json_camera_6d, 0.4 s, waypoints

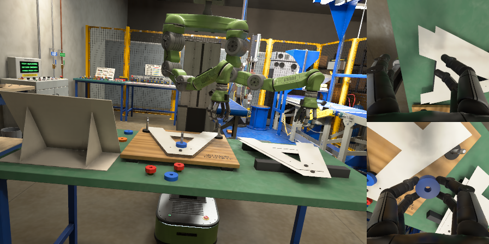R 179 -15 1253, -8 97 21, 82 -5 56, 32, tips 19 -24 146, 18 24 146, -18 24 146, -18 -24 146. L 671 11 1338, -9 97 21, -2 21 -98, 102, tips 17 35 151, 18 -83 142, -18 -83 142, -18 23 147. Base. Camera 402, 8 -97 -21
{"right": {"position": [0.179, -0.015, 1.253], "rotation": [-0.561, -0.218, 0.799, 0.824, -0.048, 0.565], "gripper": 0.032, "thumb": [0.019, -0.024, 0.146], "index": [0.018, 0.024, 0.146], "middle": [-0.018, 0.024, 0.146], "ring": [-0.018, -0.024, 0.146]}, "left": {"position": [0.671, 0.011, 1.338], "rotation": [0.996, 0.091, 0.001, -0.018, 0.208, -0.978], "gripper": 0.102, "thumb": [0.017, 0.035, 0.151], "index": [0.018, -0.083, 0.142], "middle": [-0.018, -0.083, 0.142], "ring": [-0.018, 0.023, 0.147]}, "base": [0.000, 0.000, 0.000]}

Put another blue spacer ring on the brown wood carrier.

{"right": {"position": [0.178, -0.014, 1.252], "rotation": [-0.560, -0.219, 0.799, 0.824, -0.050, 0.564], "gripper": 0.017, "thumb": [0.018, -0.012, 0.142], "index": [0.018, 0.007, 0.140], "middle": [-0.018, 0.005, 0.140], "ring": [-0.018, -0.006, 0.140]}, "left": {"position": [0.670, 0.011, 1.336], "rotation": [0.996, 0.090, 0.000, -0.019, 0.211, -0.977], "gripper": 0.102, "thumb": [0.017, 0.035, 0.151], "index": [0.018, -0.083, 0.142], "middle": [-0.018, -0.083, 0.142], "ring": [-0.018, 0.023, 0.147]}, "base": [-0.086, 0.027, 0.004]}
